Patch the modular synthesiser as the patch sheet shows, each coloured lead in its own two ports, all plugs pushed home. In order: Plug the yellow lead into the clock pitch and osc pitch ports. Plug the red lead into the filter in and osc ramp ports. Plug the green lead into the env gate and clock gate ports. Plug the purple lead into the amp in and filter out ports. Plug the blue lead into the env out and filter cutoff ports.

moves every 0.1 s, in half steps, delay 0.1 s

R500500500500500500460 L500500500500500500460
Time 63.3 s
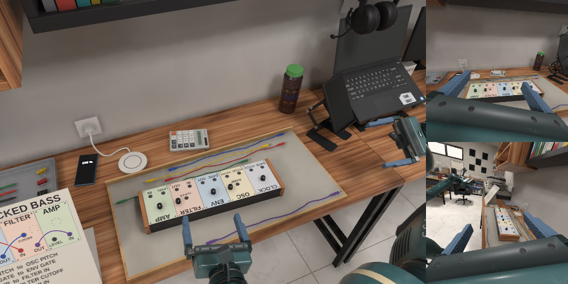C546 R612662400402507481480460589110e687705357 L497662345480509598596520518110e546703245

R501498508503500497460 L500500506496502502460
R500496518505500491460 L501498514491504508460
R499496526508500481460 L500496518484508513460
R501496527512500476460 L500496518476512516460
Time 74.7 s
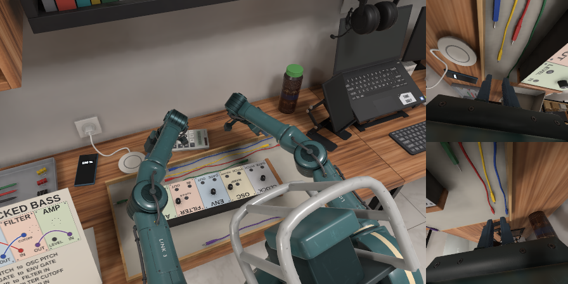C546 R550711464557579524461501592016e566668393 L443711421448583481533499406023e460666358

R500512500 L500512500
R500504500
hold
hold
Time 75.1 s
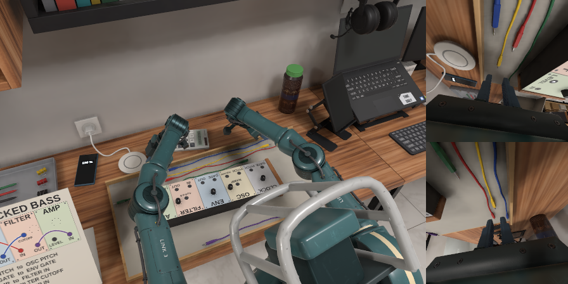C546 R549715464557579524462500592016e566670393 L443716421447583481534500406023e460668358

hold
R503506502497500505500 L502508501501498498500
R507512504496500511500 L505516503501496498500
R507520504497502510500 L509522505500496500500
R503524502 L509522505
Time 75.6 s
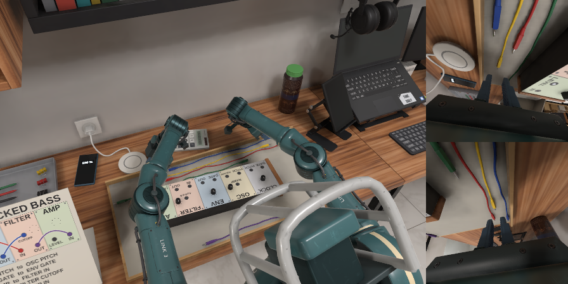C546 R550717465554581522462500592016e568670394 L443717422448583480535500406023e460669358

R500528500499500502500 L505524503
R500528500 L503524502
R502530501 L502524501
R500528500 L500522500
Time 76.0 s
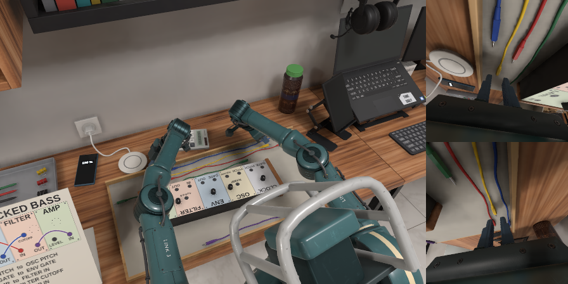C546 R550722465552583521462500593016e569672395 L444722422448583480536500407023e463672359

R500520500 L500518500
R500516500 L500514500
R500512500 L500510500
R500508500 L500506500
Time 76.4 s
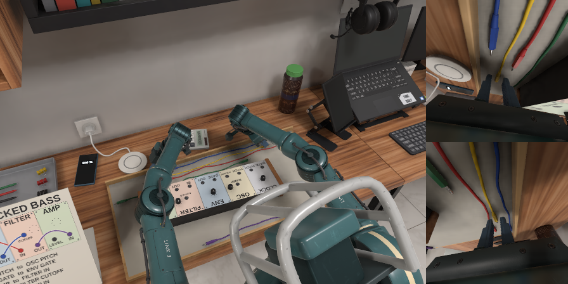C546 R550726465552583521462500593016e569674395 L444726422448583480536500407023e463674360

R499504502
R499502506 L500502500
R496502507
R496504507
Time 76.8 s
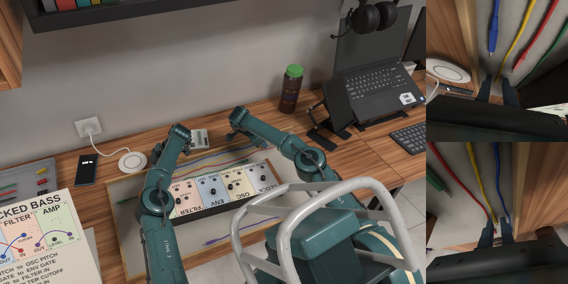C546 R550728465552583521462500593016e568676395 L444727423448583480536500407023e463674360

R498508503
R499510502 L500500500
R499510502
hold
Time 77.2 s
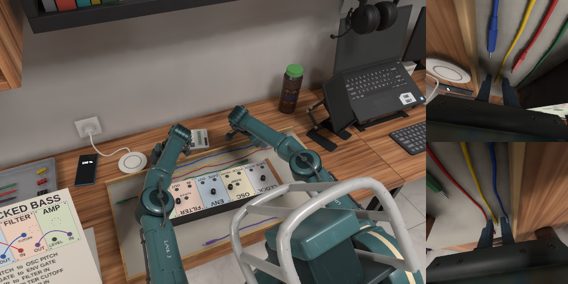C546 R550728466552583521462500593016e565677394 L444727422448583480536500407023e463674360

hold
R500502500500500500485 L500500500500498500477
hold
L500500500500500500500
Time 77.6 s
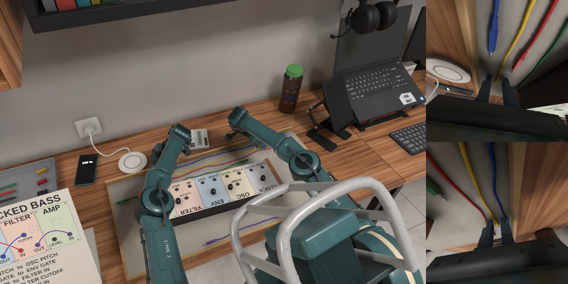C546 R550729466552583521462500593013e565677394 L444727422448583480537500407023e463674360

hold
hold
hold
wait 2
R499476502 L500480500
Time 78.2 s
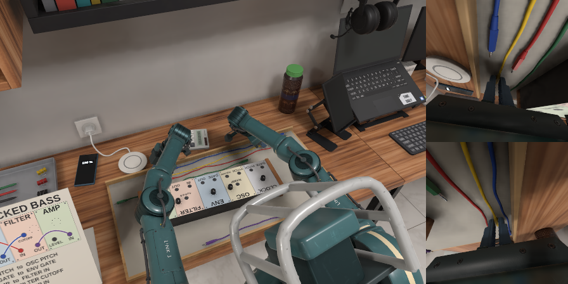C546 R550729466552583521462500593009e565678394 L444727422448583480537500407008e463674360

R500450500499500502500 L500456500501500498500
R501424498499502511500 L503434499507498492500
R504416497498506520500 L501426498511494483500
R506426494498510529500 L505436496515492476500
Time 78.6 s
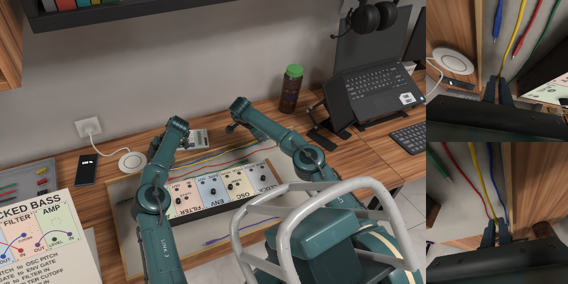C546 R550718466548585520463499593009e567672394 L445717422451585482537502407008e461669358

R506446490497510535500 L507454492518492471500
R508462486496510537500 L513466489521492470500
R507466483497510537500 L514468487521492470500
R508468482497512537500 L517468486521490470500
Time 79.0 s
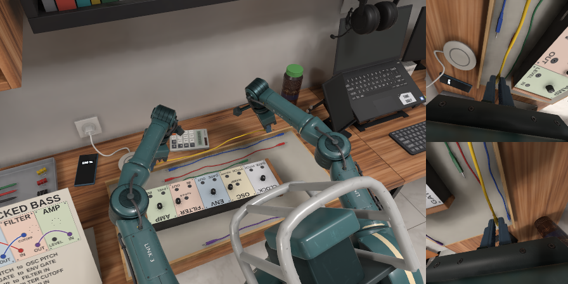C546 R551707464527595516471493595009e581662396 L447707420470595492543506410008e450662352

R508468482496512537500 L517470486520490468500
R506470481495510538500 L518472487520492468500
R507472479496510537500 L518472487519492469500
R510474478496510537500 L526474487521492470500
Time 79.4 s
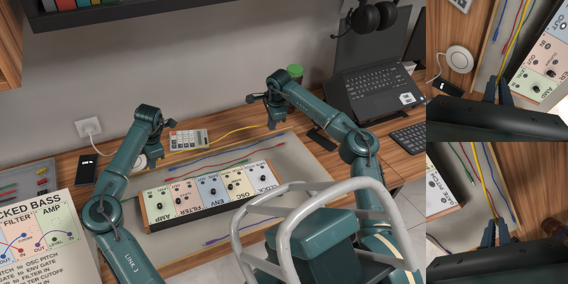C546 R553700459501599512482488598009e598659397 L450700418493600506551509414008e438659343

R509476475497510537500 L531476485521492470500
R509478471497510537500 L538480485519490469500
R511482467496510537500 L544482486520490468500
R510484465495510538500 L546484487522492469500
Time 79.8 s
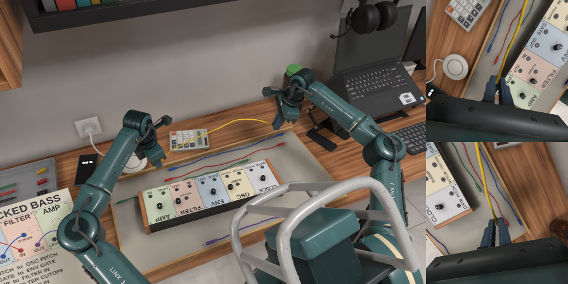C546 R555695454476596511493487599009e615661395 L457695415513597521558510419008e429661335

R511484463495510538500 L549484486521492470500
R512488461496510537500 L553486486519492469500e471514461
R512492458496510537500e576524462 L557490484519492469500
R511494456496510537500 L563494482522492469500
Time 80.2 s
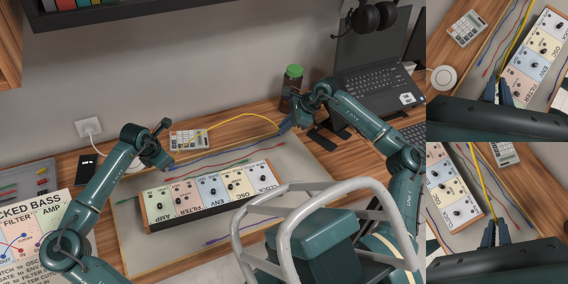C546 R557692447454588511503489599009e631667389 L467692412530589535564509424008e421665326

R511498451496510537500 L568496481522492469500
R512502449497510537500 L570500482521492470500
R510502449497510537500 L571502484521492470500
R499504452496510537500 L577504490519492469500
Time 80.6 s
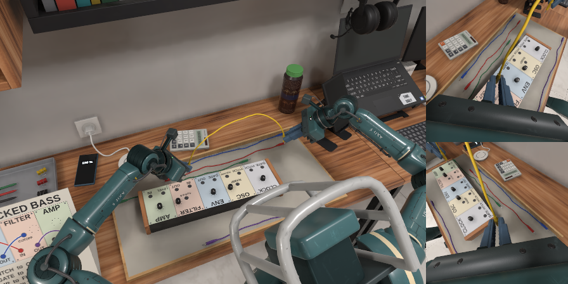C546 R559692437433573514513494599009e647673379 L480692408545574551571505429008e416670319

R484510455496508532500 L586508497518494471500
R460518464497504521500 L593514513512496482500
R439522473499502511500 L596520528
R426528482 L597524540501500498500e548492579
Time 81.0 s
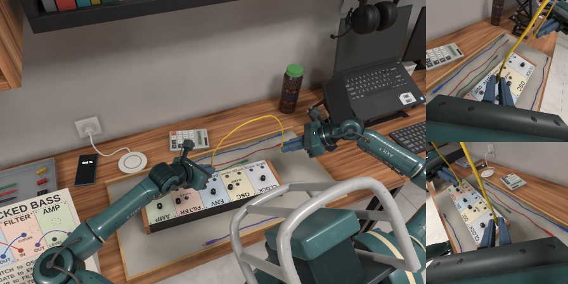C546 R554694426419556517520500598009e656678370 L501694409555557561575500433008e417674321

R424528485 L592526544
R425530495 L577526547
R431530505e457498540 L559530546
R453532506 L534532533
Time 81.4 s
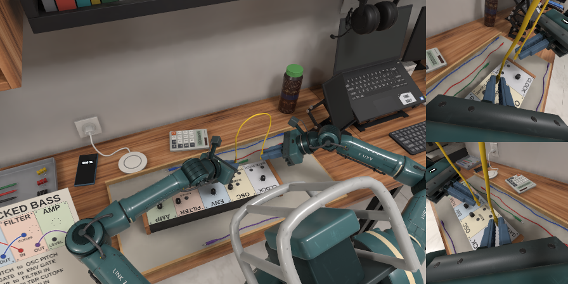C546 R540699424419556517520500598009e649679377 L517699417555557561574500433008e428674337

R479530504 L514532517
R495522502 L502522505
R500512500 L499512502
hold
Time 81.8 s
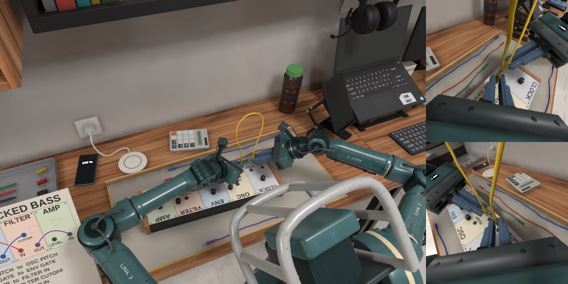C546 R533706425419556517520500598009e645679381 L522705421555557561575500433008e432677342

hold
hold
hold
hold
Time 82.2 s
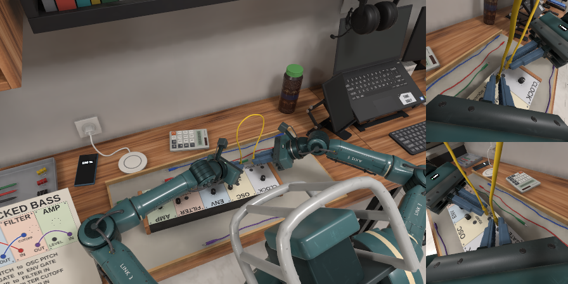C546 R534706425419556517520500598009e645680381 L522705421555557561575500433008e432677342

hold
hold
hold
R497506496 L499504502501500498500
R495512493 L497508501
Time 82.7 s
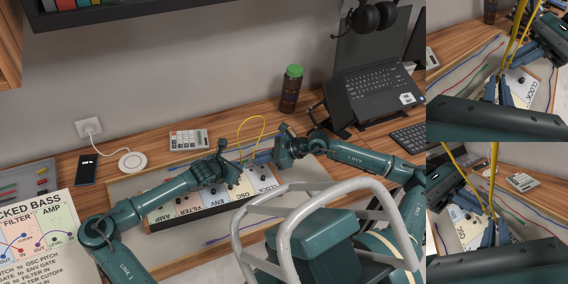C546 R534706425419556517520500598009e645680381 L522705421555557561575500433008e432677342

R496518495 L498514499501500498500
R498520499 L500514500
R500520500 L500516500
R500516500 L500514500
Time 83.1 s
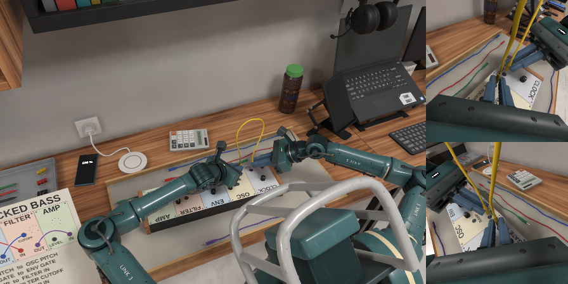C546 R533710424419556517520500598009e645681381 L522708422556556562575499433008e432679341

R500512500 L500512500
R500512500 L500512500
R500510500 L500512500500500500500
R500508500500500500500
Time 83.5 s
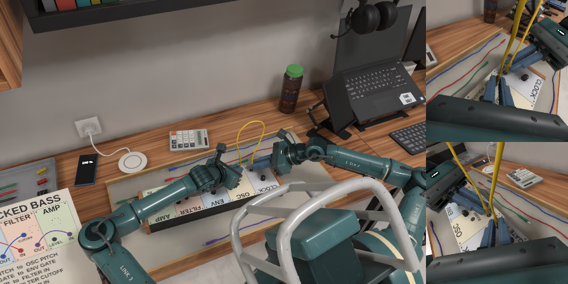C546 R533712424418555517520500598009e645682381 L522709422556555562575500433008e432681341

hold
hold
R500516500497500496500 L500516500496500503500
R500526500498500495500 L500526500495500504500
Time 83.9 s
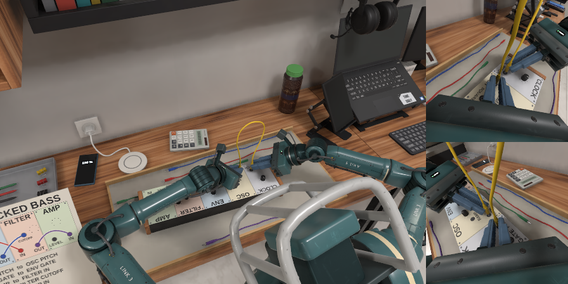C546 R533712424418555517521500598009e645682381 L522710421556555562575500433008e432681341

R502532501498500495500 L500530500495500504500
R502532501497500494500 L498534499494500503500
R502532501 L498534499
R502524501 L498528499
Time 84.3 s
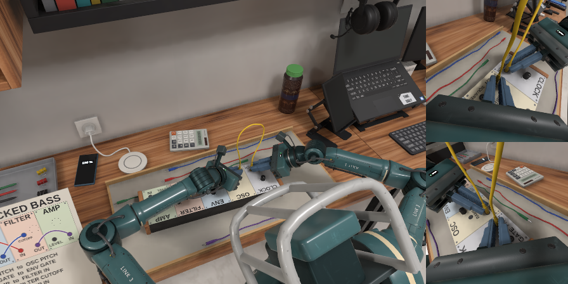C546 R533714424419555518521499598009e645682381 L522712422556555562574500433009e432682341

hold
R502526501 L498528499493500505500
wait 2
R502516501497500494500 L500516500494500503500e504490505
R500508500497500496500 L500508500496500503500
